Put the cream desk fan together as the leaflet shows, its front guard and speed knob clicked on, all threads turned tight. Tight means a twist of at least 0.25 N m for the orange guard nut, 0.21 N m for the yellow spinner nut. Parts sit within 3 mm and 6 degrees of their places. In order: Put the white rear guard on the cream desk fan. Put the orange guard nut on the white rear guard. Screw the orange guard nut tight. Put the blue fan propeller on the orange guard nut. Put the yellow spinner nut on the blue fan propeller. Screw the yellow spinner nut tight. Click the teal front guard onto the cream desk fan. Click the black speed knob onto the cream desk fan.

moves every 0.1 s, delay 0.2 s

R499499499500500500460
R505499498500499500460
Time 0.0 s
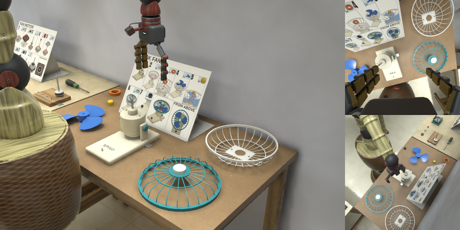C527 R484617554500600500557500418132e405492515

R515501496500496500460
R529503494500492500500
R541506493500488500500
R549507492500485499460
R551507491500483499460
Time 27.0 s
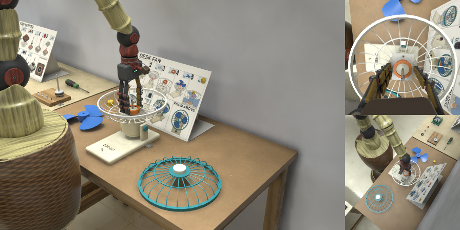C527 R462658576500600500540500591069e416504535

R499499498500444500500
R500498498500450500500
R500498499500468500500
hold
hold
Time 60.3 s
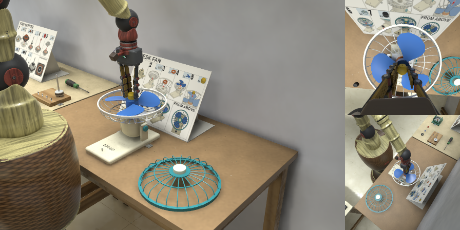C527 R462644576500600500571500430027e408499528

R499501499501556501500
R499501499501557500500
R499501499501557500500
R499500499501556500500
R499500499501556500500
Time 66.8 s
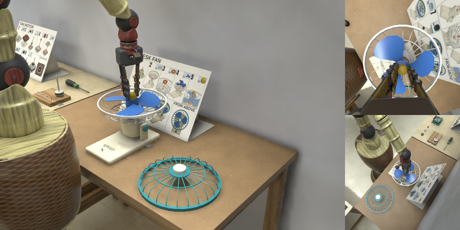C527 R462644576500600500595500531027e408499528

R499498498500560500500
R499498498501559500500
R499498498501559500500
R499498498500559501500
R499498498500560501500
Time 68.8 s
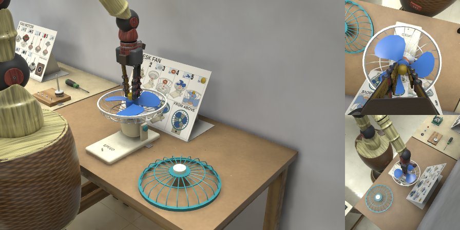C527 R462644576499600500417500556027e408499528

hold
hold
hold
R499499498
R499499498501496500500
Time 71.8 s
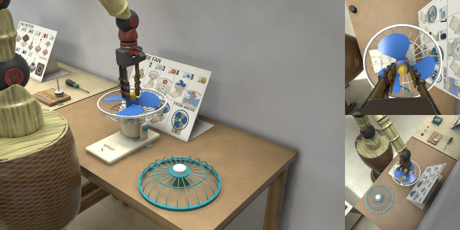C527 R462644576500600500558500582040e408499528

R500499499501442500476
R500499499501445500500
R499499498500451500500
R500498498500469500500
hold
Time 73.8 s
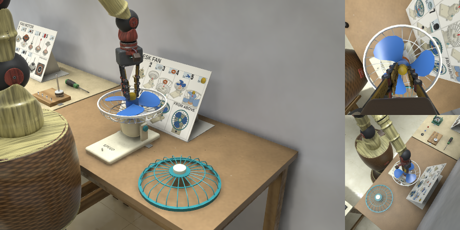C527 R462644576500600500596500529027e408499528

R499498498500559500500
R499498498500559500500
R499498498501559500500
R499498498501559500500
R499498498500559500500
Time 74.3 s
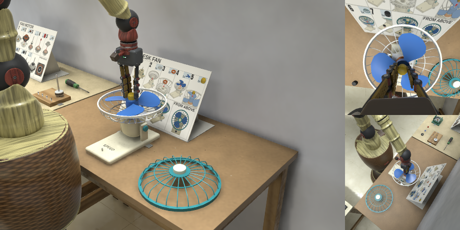C527 R462645576500600500573500432027e408499528

R499498498500558501500
R499498498500558501500
R499498498500559500500
R499498498501559500500
R499498499501559500500
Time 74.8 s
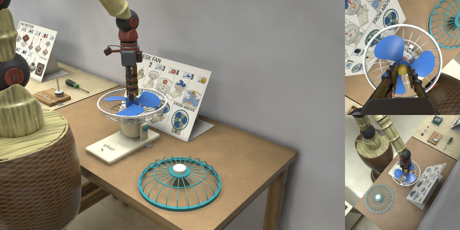C527 R462645576500600500469500405027e408499528

R499498499501559500500
R499498499501559500500
R499498499501558500500
R499498499501558500500
R499498499501559500500
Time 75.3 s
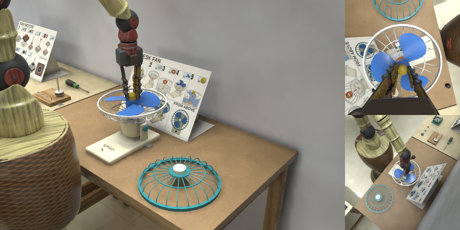C527 R462645576500600500402500478027e408499528

R499498499501559500500
R500498499500555500513
R500498499500536500500
hold
hold
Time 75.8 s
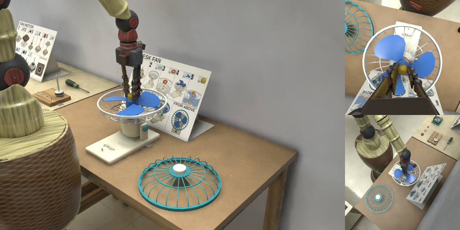C527 R462645576500600500417500556028e408499528

hold
hold
R499499499500497500500
R499499498500477500500
R499499498500455500500
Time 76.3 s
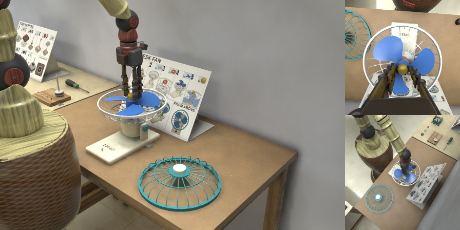C527 R462645576500600500417500557041e408499528

R500498498500443500500
R500498499500441500500
R500498499500441500500
R500499499500441500500
R500499498500441500500
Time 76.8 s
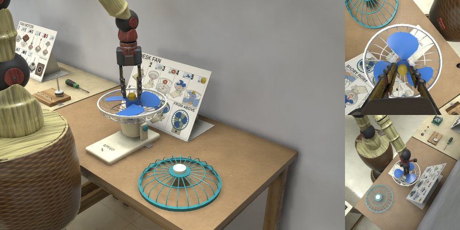C527 R462645576500600500409500459041e408499528

R500499498500441500500
R499498498500441500500
R499498499500441500500
R500498499500441500500
R500499499500441500500
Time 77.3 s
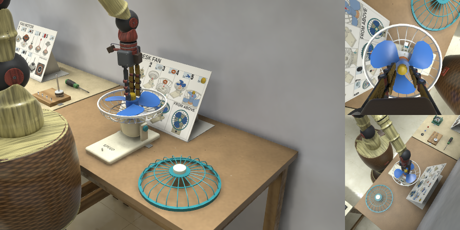C527 R462645576500600500479500402041e408499528

R500499499500441500500
R500499498500441500500
R500498498500441500500
R499498498500441500500
R499498499500441500500
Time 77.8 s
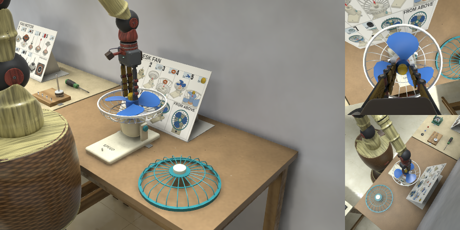C527 R462645576500600500574500433041e408499528

R500499499500441499500
R500499499500441499500
R500499498500441500500
R500498499500441500500
R500498499500441500500
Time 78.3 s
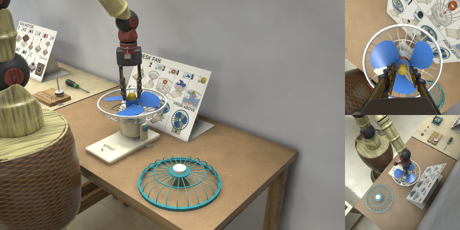C527 R462645576500600500595500530041e408499528

R499498499500440500500
R499498498500440500500
R500499498500441500500
R500499498500442500476
R500499499501444500500
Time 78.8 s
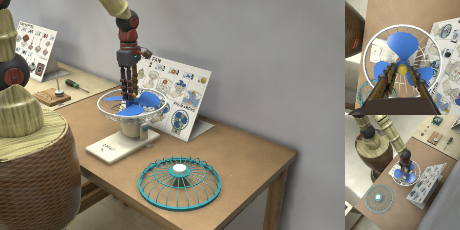C527 R462645576500600500521500598041e408499528

R499498499501450500500
R499498498500468500500
hold
R500499499500498500500
hold
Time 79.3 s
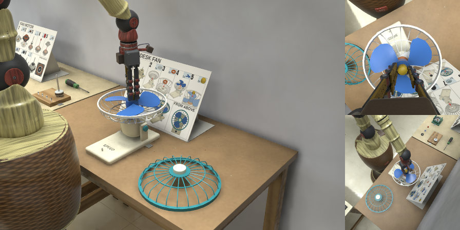C527 R462645576500600500454500589029e408499528

hold
hold
R500499498500523500500
R500499498500546500500
R500499498500558500500
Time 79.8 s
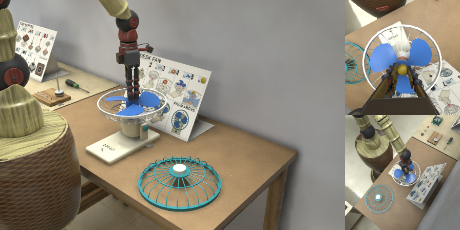C527 R462645576500600500464500593028e408499528

R500499498500559500500
R500499498500559500500
R500499498500559500500
R500499498500560500500
R500499498500560500500
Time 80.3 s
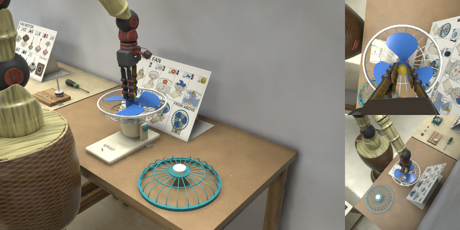C527 R462645576500600500561500580028e408499528

R500499497500559500500
R499499497500559500500
R499499497500559500500
R499499497500560500500
R499499498500560500500
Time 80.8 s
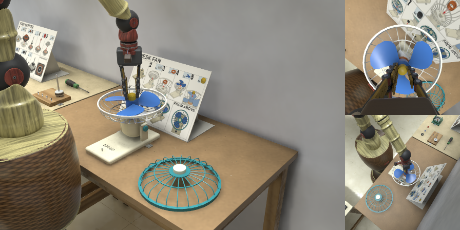C527 R462645576500600500599500488028e408499528

R499499498500559500500
R499499498500559500500
R499499498500559500500
R498499498500559500500
R498499498501559500500
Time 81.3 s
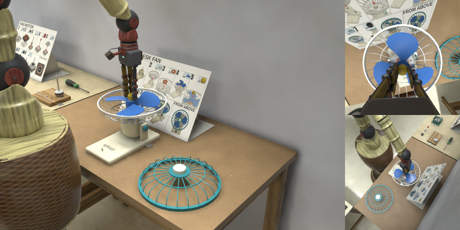C527 R462645576500600500540500408028e408499528

R498499499501559500500
R499499499501558501500
R499499499501558501500
R499499499501559500500
R499499499501559500500
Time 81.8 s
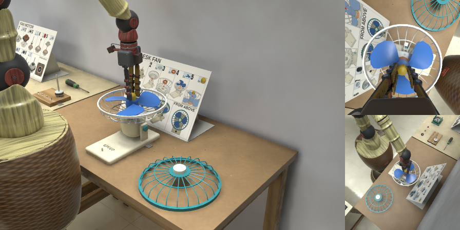C527 R462645576500600500442499419028e408499528

R499499499501559500500
R499499499501559500500
R499499499500559500500
R500499499500559500500
R500499499500555500513
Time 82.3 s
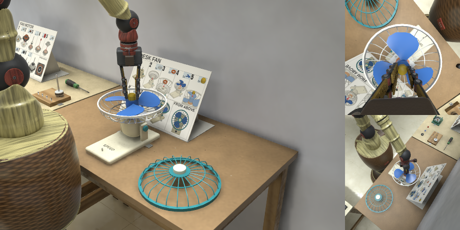C527 R462645576500600500400500509028e408499528

R500499499500535500500
R500499499500514500500
hold
hold
hold
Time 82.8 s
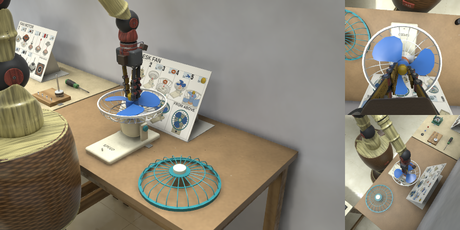C527 R462645576500600500418500558030e408499528

hold
hold
R499498498500496500500
R500498499500477500500
R500498499500456499500
R500499499501444500500
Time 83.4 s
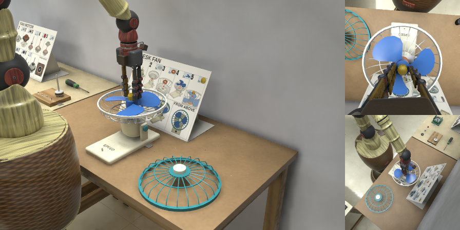C527 R462645576500600500416500554041e408499528

R499499498500441500500
R500498498500440500500
R500498499500440500500
R500498499500441500500
R500499499500441500500
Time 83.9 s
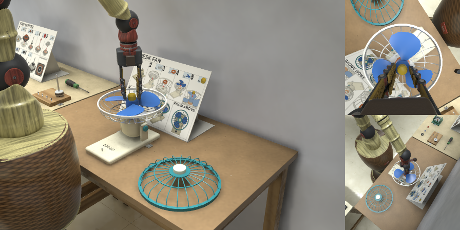C527 R462645576500600500409500459041e408499528

R499499498500441500500
R499499498500441500500
R500498498500441500500
R500498499500441500500
R500498499500441500500
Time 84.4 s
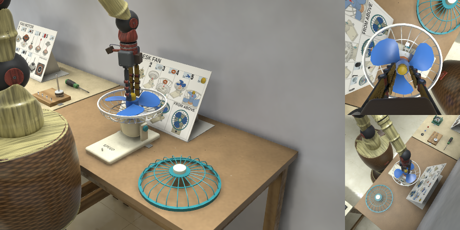C527 R462645576500600500490500401041e408499528

R500499499500441500500
R500499498500441500500
R500499498500444500475
R499498498500462500500
R499498499500482500500
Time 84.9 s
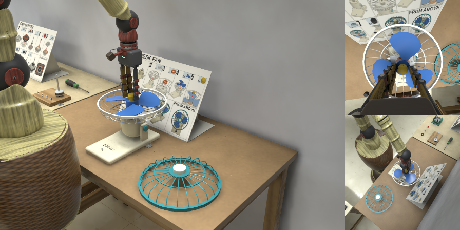C527 R462645576500600500581500441041e408499528

hold
R500499499
hold
hold
hold
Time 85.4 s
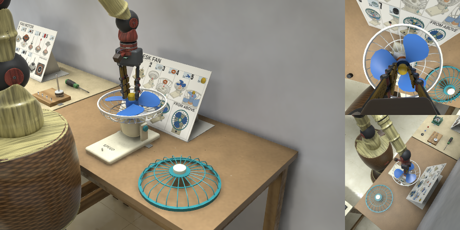C527 R462645576500600499593500463028e408499528

hold
R499499499501521500500
R499499499501541500500
R499499499501552500500
R499499499501553500500
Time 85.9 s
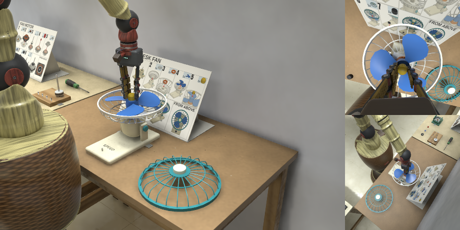C527 R462645576500600500585500447027e408499528

R500499499501553500500
R500499499501553500500
R500499499501553500500
R500499499501553500500
R500499499501552500500
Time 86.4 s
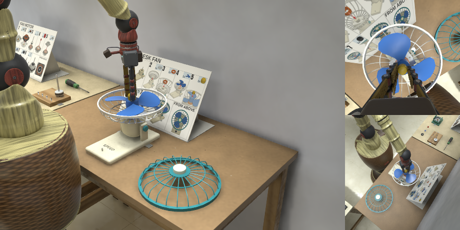C527 R462645576500600499508499400027e408499528

R500499499501552500500
R500499498501553500500
R500499498501553500500
R500499498501553500500
R500499498501552500500
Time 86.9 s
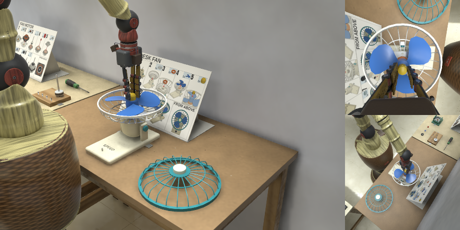C527 R462645576500600499425499434027e409499529

R500499498501553499500
R500499498500550499500
R500499499500534499500
hold
R500498497
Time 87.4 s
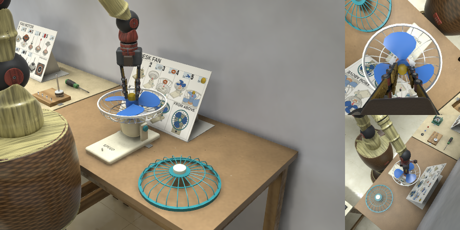C527 R462645576499600500401499515028e409499529

hold
R500498497500501500513
hold
R500498497500500499500
hold
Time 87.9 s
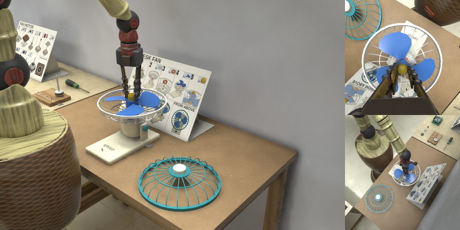C527 R462645576499600500402499521027e409499528

hold
hold
hold
hold
hold
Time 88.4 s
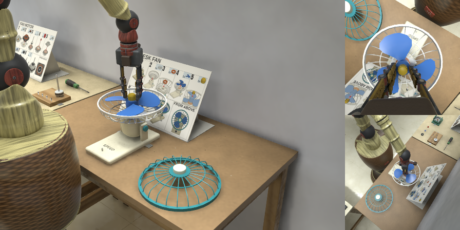C527 R462645576500600500402500521041e408499528

hold
R500489498
R500477498500499500521
R501461496500496500500
R504453490500492500500
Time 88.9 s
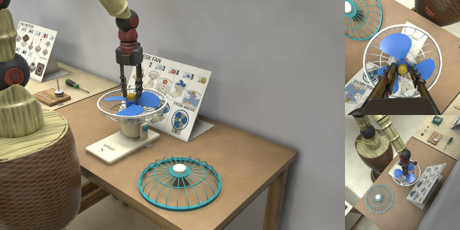C527 R462641576500600500402500521040e406498526

R512455479500488500500
R519465467500486501500
R525480458500483501500
R529491453499482500500
R529501451499481500500
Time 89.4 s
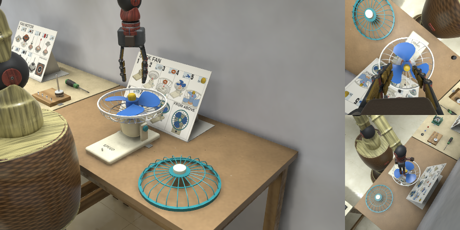C527 R469623565500600501400500500061e399492516

R528506452499480500500
R526511453499480499500
R525513455499480499500
R524515456499480499500
R525516457499480499500
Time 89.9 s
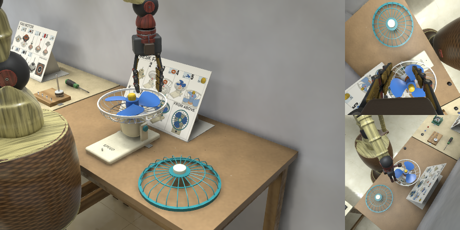C527 R483627542499600501406500466061e405493512

R524518458499480499500
R524520458499480499500
R523524459499480499500
R523527459499480499500
R522532460499480499500
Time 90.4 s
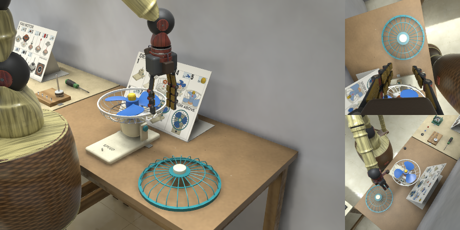C527 R496637521499600501423500436061e418498508

R521536462499481499500
R518541468499482499500
R514543475499484499500
R509540483499487499500
R504534490499491498500
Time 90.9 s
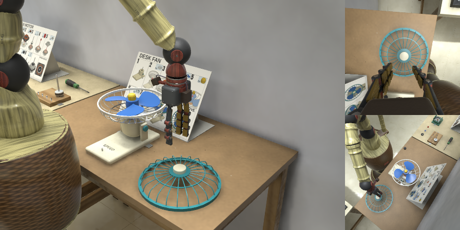C527 R506656504499600501447500415061e436508503

R501523496499494498500
R499514499
R499506500499498499500
hold
hold
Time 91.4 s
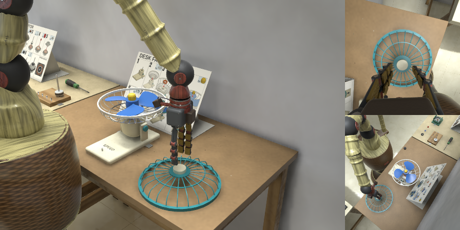C527 R507667501500600500457500410062e443515502

hold
hold
R498498500
R498498501
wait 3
R499506501
R499514501
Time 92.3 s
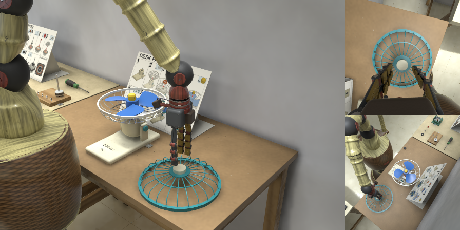C527 R507667501500600500457500410061e443514502

R499520501
R499519500500500500468
R498516500
R498509500
R498503500
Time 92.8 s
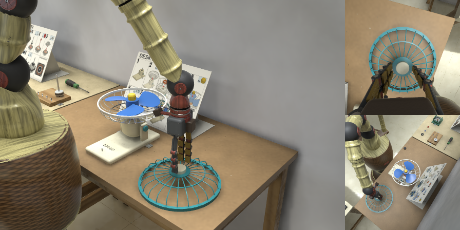C527 R507676502499600500456500410062e448520502

hold
hold
hold
hold
hold
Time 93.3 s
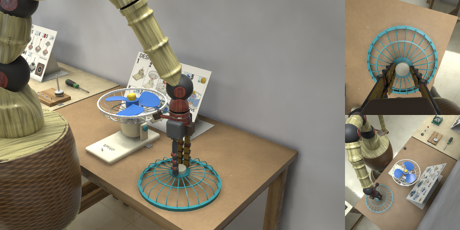C527 R507678501500600500457500410042e449521502

hold
hold
R499488501
R499476501
R499461502
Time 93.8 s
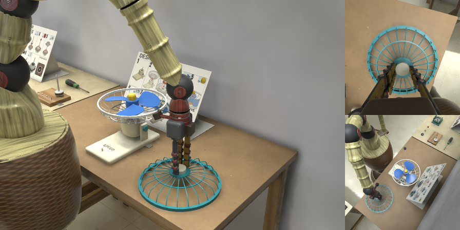C527 R507677502500600500456500410041e448520502

R496451503
R495444505
R494442507
R492444511
R490445515
